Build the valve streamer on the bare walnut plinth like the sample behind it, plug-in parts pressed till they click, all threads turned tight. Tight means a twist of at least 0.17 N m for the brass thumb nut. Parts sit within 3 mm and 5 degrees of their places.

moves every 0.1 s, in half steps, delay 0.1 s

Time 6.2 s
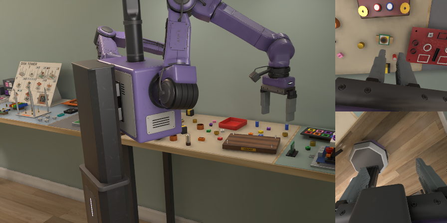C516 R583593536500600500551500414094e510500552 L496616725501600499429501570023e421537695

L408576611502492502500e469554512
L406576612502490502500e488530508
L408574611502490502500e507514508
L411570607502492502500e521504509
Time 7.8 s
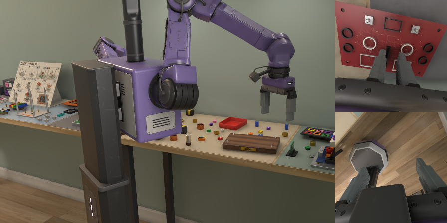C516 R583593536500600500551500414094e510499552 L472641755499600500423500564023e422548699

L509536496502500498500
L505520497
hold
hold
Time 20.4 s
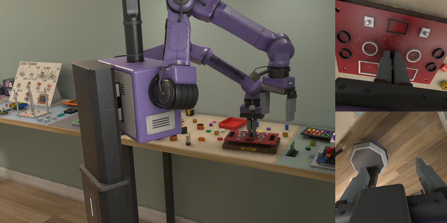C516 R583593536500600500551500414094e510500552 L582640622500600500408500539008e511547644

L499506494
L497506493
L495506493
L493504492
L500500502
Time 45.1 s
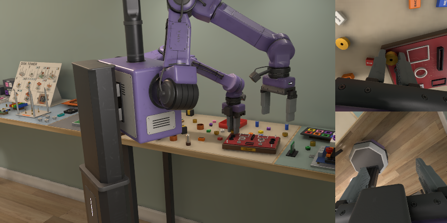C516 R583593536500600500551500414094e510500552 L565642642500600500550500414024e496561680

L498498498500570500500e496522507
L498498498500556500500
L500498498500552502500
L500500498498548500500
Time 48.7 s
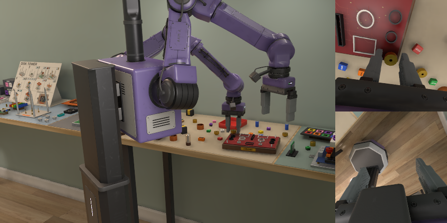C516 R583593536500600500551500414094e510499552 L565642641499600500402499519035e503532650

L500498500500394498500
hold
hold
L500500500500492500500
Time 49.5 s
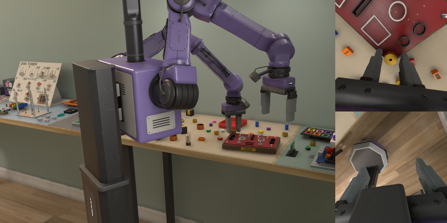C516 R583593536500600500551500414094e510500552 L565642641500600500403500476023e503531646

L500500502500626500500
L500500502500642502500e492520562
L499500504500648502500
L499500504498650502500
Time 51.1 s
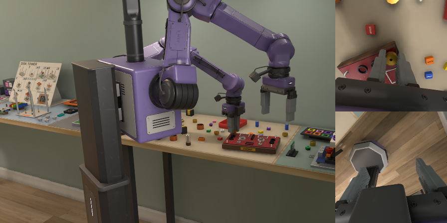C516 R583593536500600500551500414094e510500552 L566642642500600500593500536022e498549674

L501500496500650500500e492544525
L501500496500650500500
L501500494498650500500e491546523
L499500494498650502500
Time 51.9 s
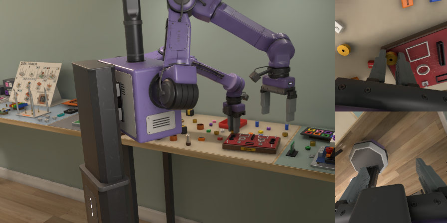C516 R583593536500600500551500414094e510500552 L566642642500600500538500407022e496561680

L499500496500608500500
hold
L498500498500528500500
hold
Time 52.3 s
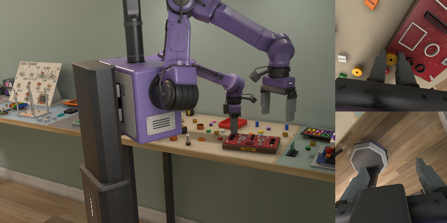C516 R583593536500600500551500414094e510500552 L566642642500600500493500400022e495565681

hold
hold
L498500498500458500513
L498500498500414500500e503480495
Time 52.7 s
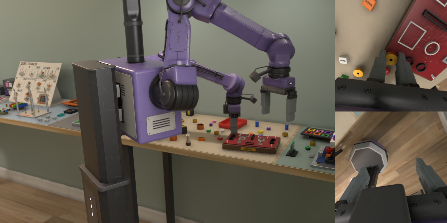C516 R583593536500600500551500414094e510500552 L566642642500600500493500400022e495565681

L498500498500374500500
L498498500500356500500e506470491
L500500500500352502500
L500498500500350502500
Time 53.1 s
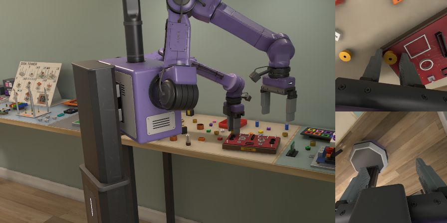C516 R583593536500600500551500414094e510500552 L566642641500600500557500418035e496560680

L500500500500350502500e508462483
L500498500502350500500
L498498500502350500500e508464481
L498500500502350500500
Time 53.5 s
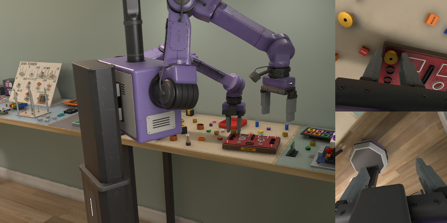C516 R583593536500600500551500414094e510499552 L566642641499600500598501481035e497554677

L498500500502350500500
L500500500502350500500e508460473
L500498500500350500500
L500498500500350500500
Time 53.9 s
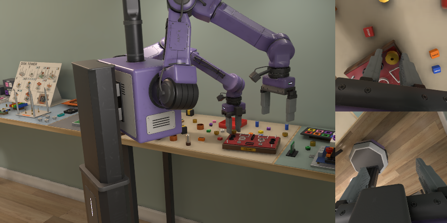C516 R583593536500600500551500414094e510499552 L566642641499600500583501556035e499548673

L500498500500350500500e508458465
L500500500500350502500
L500500502502348502500
L500500502502348500500e509464457
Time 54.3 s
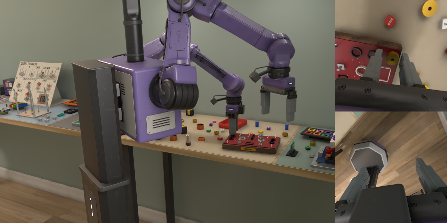C516 R583593536500600500551500414094e510500552 L565642641499600499520501598035e500542667

L500498500502350500500
L500498500500350500500
L500498500500350500500
L500500502500350500500e508470446
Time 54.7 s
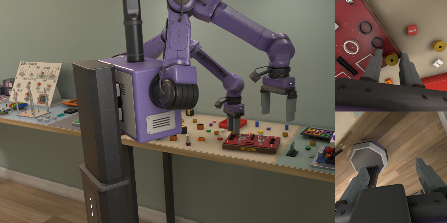C516 R583593536500600500551500414094e510500552 L565642641499600499445500583035e501536660

L500500500502350500500
L500500500502350500500
L500498500502350500500e507478442
L500498502502358500500
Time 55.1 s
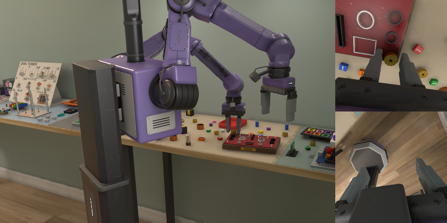C516 R583593536500600500551500414094e510500552 L565642641499600499402500520035e503532651

L500498502500394500500
L500500502500436500500
hold
hold
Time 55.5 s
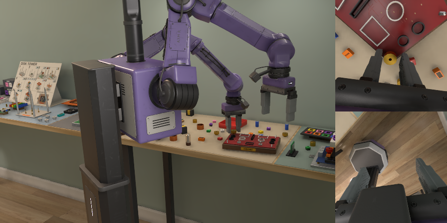C516 R583593536500600500551500414094e510500552 L565642641500600499403500475035e503531646

hold
hold
L500500500500544500465
L500500500500586500500
L498500500500626500500
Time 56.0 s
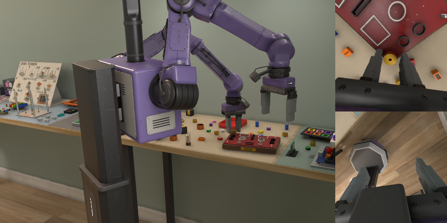C516 R583593536500600500551500414094e510500552 L565642641500600500402500481024e503531647

L498500502500642500500e493518560
L500500502500648500500
L500500502500650500500
L500500502500650500500
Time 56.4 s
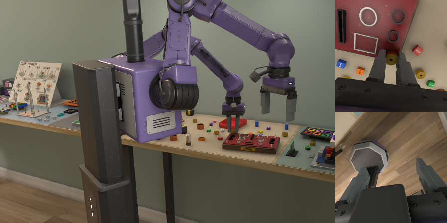C516 R583593536500600500551500414094e510499552 L565642641500600500414500550023e502534656

L500500502500650502500e489534557
L500500502500650502500
L502500502500646502500
L502500502500622500500
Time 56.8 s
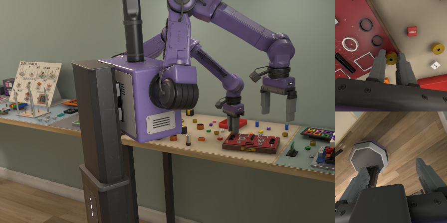C516 R583593536500600500551500414094e510500552 L565642641499600501474499597023e501539664

L502500502500592500500e493526533
L502500502500568500500
L502500500500556500500
L502500500500552500500
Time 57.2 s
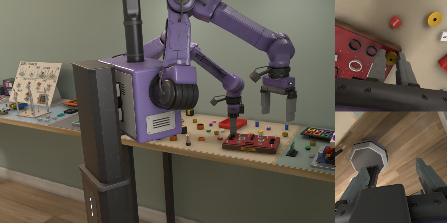C516 R583593536500600500551500414094e510499552 L565642642499600501524499597023e500542668

L500500500500554500500
L502500500500578500500
L502500500500606500500e492530529
L502500500500632500500
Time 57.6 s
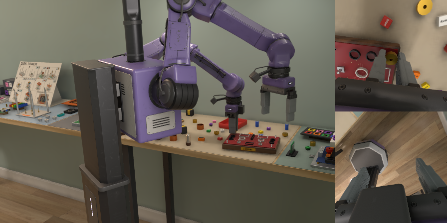C516 R583593536500600500551500414094e510499552 L565642642500600501554499584023e499545670

L502500498500644500500
L502500498500648500500e489544532
L502500498500650500500
L501500496498650500500
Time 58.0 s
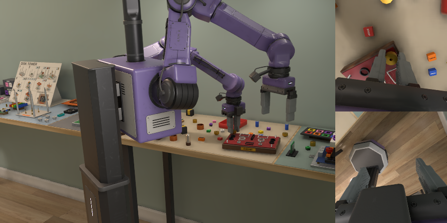C516 R583593536500600500551500414094e510499552 L566642642500600501596500527023e498551675

L501498496498650500500e490542525
L501498496498650500500
L501498496500650500500e491546521
L501498496500650500500
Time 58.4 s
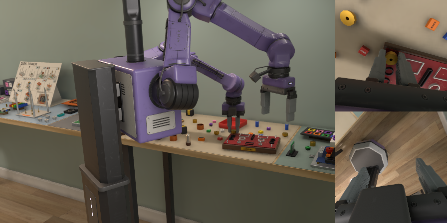C516 R583593536500600500551500414094e510500552 L566642642501600500588500452023e496557679

L499498496500646500500
L499498496500622500500
L498498498500594500500
L500498498500570500500e497518505
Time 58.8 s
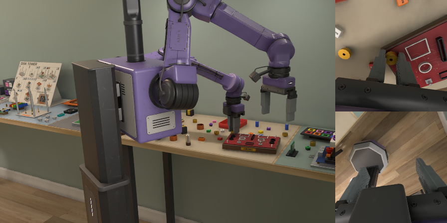C516 R583593536500600500551500414094e510500552 L566642641501600500534500406023e495562681

L500498498500556500500
L500498498500552500500
L500498498500548500500
L500498498500534500500
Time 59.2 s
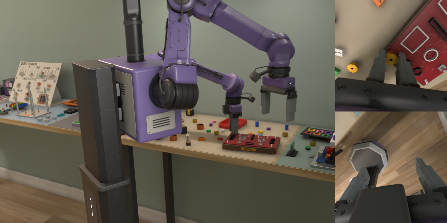C516 R583593536500600500551500414094e510499552 L566642641501600500503500400023e495564681

L498498498500520500500
hold
hold
hold
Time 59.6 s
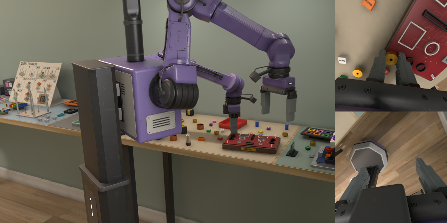C516 R583593536500600500551500414094e510499552 L566642641501600500491500400023e495564681

hold
L500498498500458500512e503492497
L500498498500414500500
L500500500500374500500e506474491
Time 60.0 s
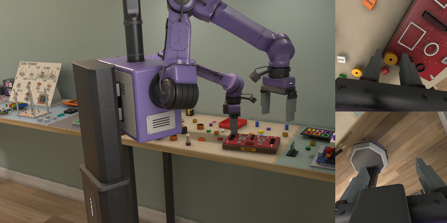C516 R583593536500600500551500414094e510500552 L566642641501600500505500400035e495563681

L500500502500358500500
L500500502500352500500e509466486
L500500502502350500500
L500500500502350500500e511462480
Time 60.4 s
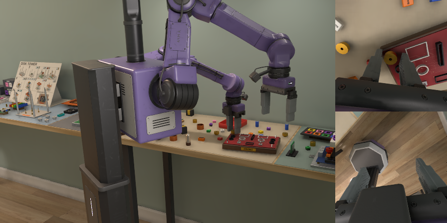C516 R583593536500600500551500414094e510500552 L566642641501600500572500430035e496558679

L498500500502350500500
L500498502500350500500e509462479
L500498502500348500500
L500500502500348500500e508462475
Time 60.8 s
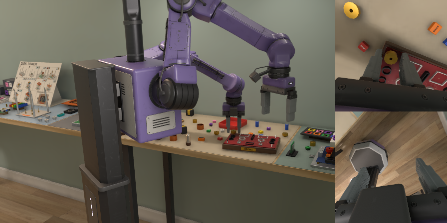C516 R583593536500600500551500414094e510499552 L566642641500600501600500501035e498552676

L498500500500348500500
L498500500500350500500
L498498500502350500500e509462467
L500498500502350500500
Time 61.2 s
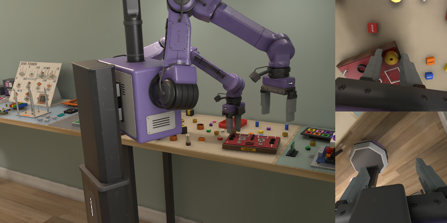C516 R583593536500600500551500414094e510500552 L565642641499600501570500571035e499546671

L500498500502350500500
L500500500500350500500
L500500500500350500500e509466459
L500500500500350500500
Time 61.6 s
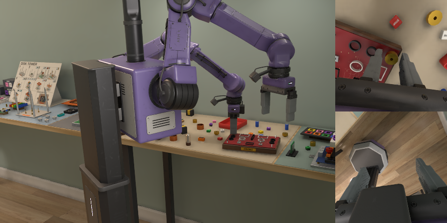C516 R583593536500600500551500414094e510500552 L565642641498600500500500600035e501540665

L500498500500350500500
L500498500502350500500e506468452
L500498500502350500500
L498500500502350500500
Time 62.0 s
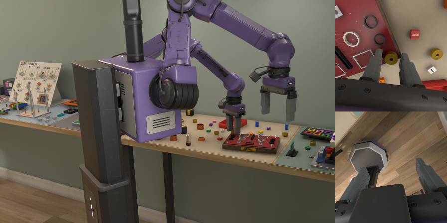C516 R583593536500600500551500414094e510500552 L565642641498600500437499577035e502536660

L500500502500350498500
L500500502500350498500e506478446
L500500502500356498500
L502498500500392500500
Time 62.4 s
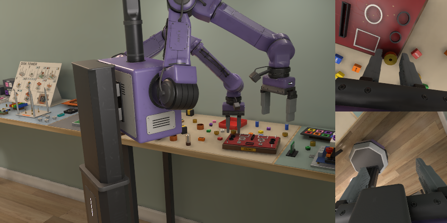C516 R583593536500600500551500414094e510500552 L565642641499600499400499501035e503532649

hold
L500498500500472500500
L500500500
hold
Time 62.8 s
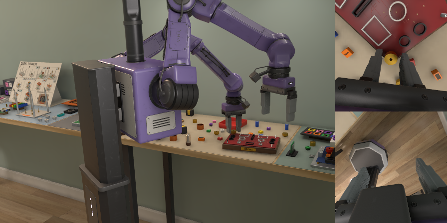C516 R583593536500600500551500414094e510500552 L565642641500600499404499473035e503531646

hold
L500500500500544500465
L500500500500588500500
L500500500500626500500e494516554
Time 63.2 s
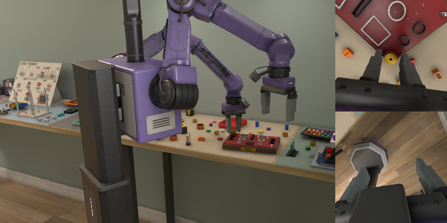C516 R583593536500600500551500414094e510500552 L565642641500600499401499487035e503531648

L500500500500642498500
L500500500498646498500
L500500500498648498500
L500500500498650500500e489530559
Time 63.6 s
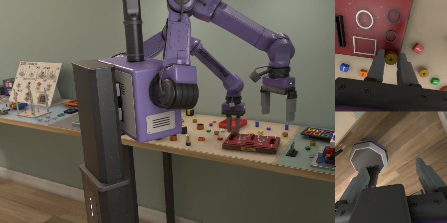C516 R583593536500600500551500414094e510499552 L565642641500600499418500558023e502534656

L500500500498650498500
L500500500498650498500
L500500500498650498500e488540555
L500500500498650498500
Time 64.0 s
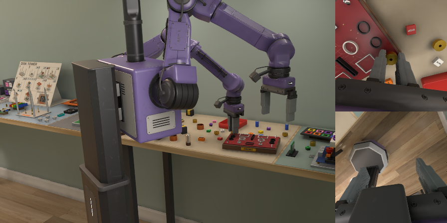C516 R583593536500600500551500414094e510499552 L565642641499600499483500599022e501539664

L500500500498650498500
L500500498498650500500e491544543
L500500498498650500500
L500498498498650500500
